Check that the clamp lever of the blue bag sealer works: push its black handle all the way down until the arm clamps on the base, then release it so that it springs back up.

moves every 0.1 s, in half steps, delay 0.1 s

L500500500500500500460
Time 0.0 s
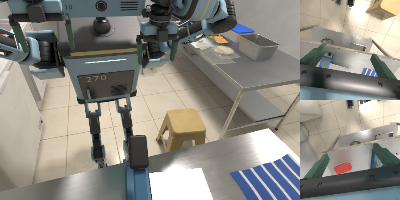C538 R433560378501600501596499529110e365542376 L511577402500600500596500529110e574546440

L498502487498500499460
L496504465498500499460
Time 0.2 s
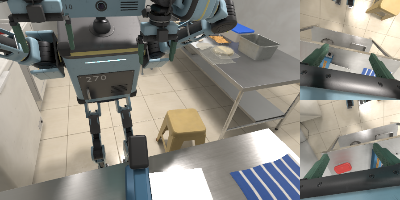C538 R433560378501600501596499529110e365542376 L510577402500600499596500529094e574546440

L491506439496500499460
L488510417496500499460
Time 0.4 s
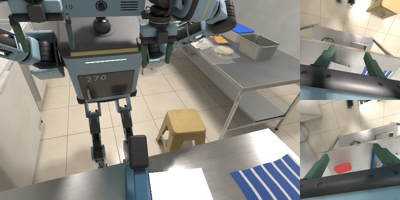C538 R433560378501600501596499529110e365542376 L510577397501600498596500529066e572546438

L487512404496500499460
L488514402494500498460e461502450
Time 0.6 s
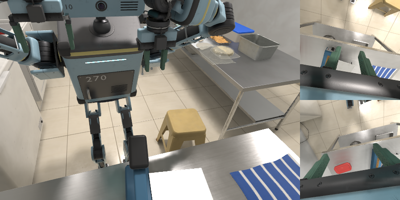C538 R433560378501600501596499529110e365542376 L508578387501600497596500529037e569547433

L488514402494500498470e456500451
L486514402494500498500e455506449
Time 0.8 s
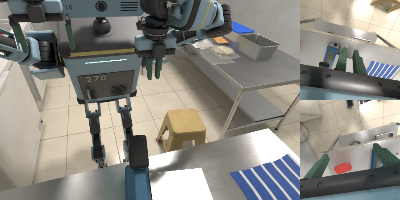C538 R433560378500600501596499529110e365542376 L507580376502600496596500529008e565547427

L486516402494500498500e453510448
L488518402e450512451
